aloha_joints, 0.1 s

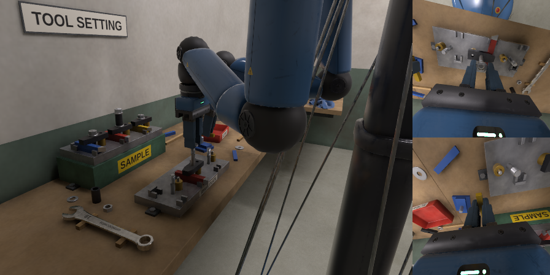R joints -18 -18 123 -4 -93 18, 354 -142 99, 21 0 -98, 0 100 0, 11. L joints -38 -8 120 0 -112 38, 310 34 128, 0 0 -100, 0 100 0, 25. Torso joints 826. Base. Camera -16 622 375, 41 -85 -33, -89 -45 3
[-0.666, -0.144, 2.101, 0.005, -1.956, 0.670, 0.26, -0.319, -0.316, 2.139, -0.070, -1.624, 0.307, 0.12, 0.826, 0.000, 0.000, 0.000]

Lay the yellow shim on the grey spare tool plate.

[-0.666, -0.147, 2.091, 0.005, -1.942, 0.670, 0.20, -0.319, -0.316, 2.141, -0.070, -1.626, 0.307, 0.07, 0.826, 0.000, 0.000, 0.000]
